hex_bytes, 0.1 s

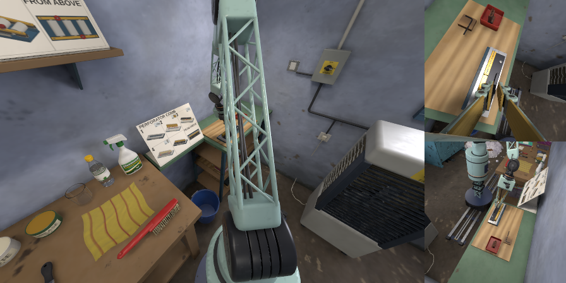R 147 651 911, 34 92 22, 85 -19 -50, 14. Base. Camera 1600, 0 65 76, 100 0 0

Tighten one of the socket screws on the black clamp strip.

7CD7EF7EC838779788EC3800800800
